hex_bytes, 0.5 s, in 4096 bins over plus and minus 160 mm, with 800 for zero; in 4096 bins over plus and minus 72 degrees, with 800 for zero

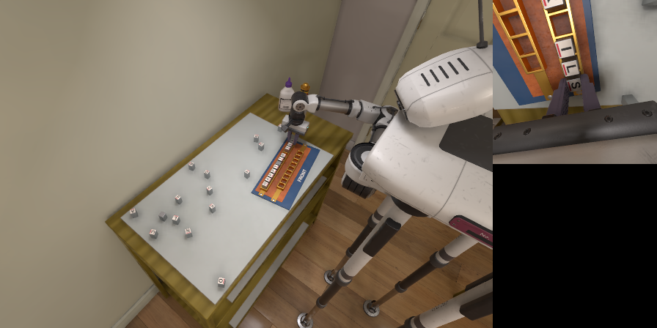R 224 916 924, 0 100 0, -88 0 47, 19. Base. Camera 967, 1 76 65, 100 -1 0

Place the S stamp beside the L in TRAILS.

8018007FE800800800B20800800800
